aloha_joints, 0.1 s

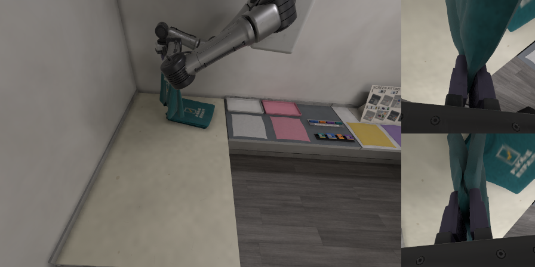R joints 33 -5 -11 75 2 -109 67, 579 -129 413, -1 0 -100, -81 -58 0, 9. L joints 56 26 -83 101 59 -88 21, 446 63 414, 0 0 -100, -81 -59 0, 7. Torso joints 750. Base. Camera 152 956 935, 9 -69 -72, -98 -20 7
[0.986, 0.449, -1.456, 1.770, 1.032, -1.529, 0.358, 0.07, 0.577, -0.087, -0.188, 1.313, 0.035, -1.901, 1.167, 0.09, 0.750, 0.000, 0.000, 0.000]

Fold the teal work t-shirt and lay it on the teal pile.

[0.986, 0.449, -1.456, 1.771, 1.032, -1.529, 0.357, 0.06, 0.578, -0.087, -0.187, 1.313, 0.035, -1.902, 1.169, 0.04, 0.750, 0.000, 0.000, 0.000]
